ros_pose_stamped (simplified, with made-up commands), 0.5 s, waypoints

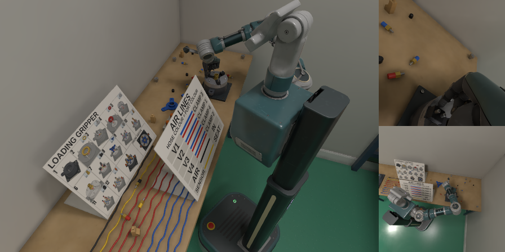R 540 -261 102, -3 0 -100, 40 -91 -1, 16, tips 15 25 125, 16 69 125, 6 44 70, -10 41 62, -22 40 56. Base. Camera -187 590 884, 49 -48 -73, -70 -72 0
pose: {position: {x: 0.5404, y: -0.2606, z: 0.1017}, orientation: {x: -0.978, y: -0.206, z: 0.017, w: 0.004}}
gripper: {position: 0.0164}
thumb: {thumb_x: 0.0153, thumb_y: 0.0249, thumb_z: 0.1245}
index: {index_x: 0.0156, index_y: 0.0689, index_z: 0.1254}
middle: {middle_x: 0.0061, middle_y: 0.0438, middle_z: 0.0700}
ring: {ring_x: -0.0103, ring_y: 0.0410, ring_z: 0.0624}
little: {little_x: -0.0216, little_y: 0.0397, little_z: 0.0562}
base: {forward: 0.0000, left: 0.0000, turn_left: 0.000}

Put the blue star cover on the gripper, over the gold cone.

pose: {position: {x: 0.5407, y: -0.2606, z: 0.1147}, orientation: {x: -0.978, y: -0.206, z: 0.017, w: 0.004}}
gripper: {position: 0.0166}
thumb: {thumb_x: 0.0147, thumb_y: 0.0251, thumb_z: 0.1245}
index: {index_x: 0.0146, index_y: 0.0684, index_z: 0.1254}
middle: {middle_x: 0.0060, middle_y: 0.0435, middle_z: 0.0740}
ring: {ring_x: -0.0103, ring_y: 0.0411, ring_z: 0.0651}
little: {little_x: -0.0209, little_y: 0.0397, little_z: 0.0588}
base: {forward: 0.0001, left: -0.0001, turn_left: 0.000}
